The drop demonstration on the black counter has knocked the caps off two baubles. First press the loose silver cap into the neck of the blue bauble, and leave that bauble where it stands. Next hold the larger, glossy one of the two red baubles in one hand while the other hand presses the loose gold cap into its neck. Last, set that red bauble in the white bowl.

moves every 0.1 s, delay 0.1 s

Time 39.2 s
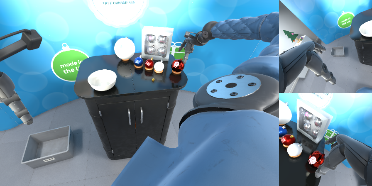C544 R560601429478597507506494600070t516487622i529603624m506544582r487539570e595532331 L427563300500600500581500442096t517513622i529394624m506393625r482393621e404503219 E446544

Rm500560537r496557548
Rm500545519r495558528
R499498498m500527501r497535507
Rm500512499r498516498
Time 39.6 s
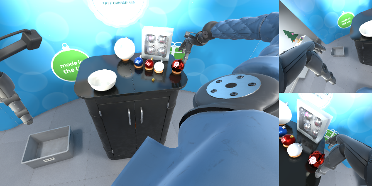C544 R560601429478597507506494600096t516487622i529606623m506598626r483594623e595532331 L427563300500600500581500441096t517513622i529394624m506393625r482393621e404503219 E446544

Rm500508499r499510498
R499506500
R497521502
R495531503
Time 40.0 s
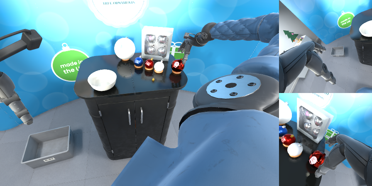C543 R564602431478597508507494600096t516487622i529606623m506607625r482607621e599530333 L431561302500600500580500441096t517513622i529394624m506393625r482393621e408501222 E446544

R493533502
R494528501500500500500
R495521500
R497512499
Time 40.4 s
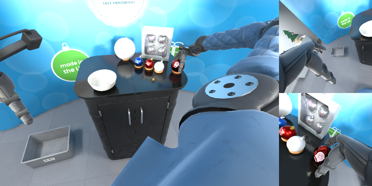C544 R556618431478597507506494600096t516487622i529606623m506607625r482607621e590536337 L427563300500600500581500441096t517513622i529394624m506393625r482393621e404503219 E446544

R499504498
hold
R500498498
Rt500504501i500495501m500495500r500495500
hold
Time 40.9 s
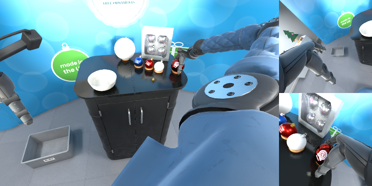C544 R556620431478597507506494600096t516487622i529606623m506607625r482607621e589538339 L427563300500600500581500442096t517513622i529394624m506393625r482393621e404503219 E446544

Rt500504501i500496501m500495500r500495500
Rt500507501i499494500m500495500r500495500
Rt500508501m500495500r500495500
Ri500495500m500495500r500495500
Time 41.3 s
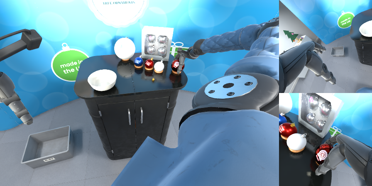C544 R556620431478597507506494600091t517493623i528600625m506601624r483601621e589538339 L427563300500600500581500442096t517513622i529394624m506393625r482393621e404503219 E446544

Rt500504500i500495500m500495500r500495500
Rt500503500i499495500m500495500r500495500
Rt500503500i500495500m500495500r500495500
Rt500504500i500495500m500495500r500495500
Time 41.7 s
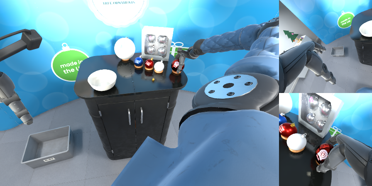C544 R556620431478597507506494600077t517500624i528592625m506595624r483594621e589538339 L427563300500600500581500442096t517513622i529394624m506393625r482393621e404503219 E446544

Rt500499500i500500501m500495500r500495500
Rt500502500i500498500m500499500r501494500
Rt500510501i500494500m500498500
Rt501519501i499490500m500497500
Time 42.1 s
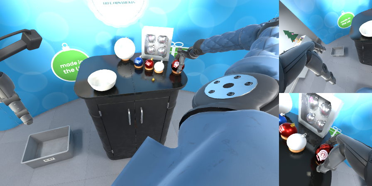C544 R556620431478597507506494600075t517499624i528591625m506591625r484588621e589538339 L427563300500600500581500442096t517513622i529394624m506393625r482393621e404503219 E446544

Rt501520500i499490500m500495500
Rt501519500i499489500m500494500
Ri499488500
hold
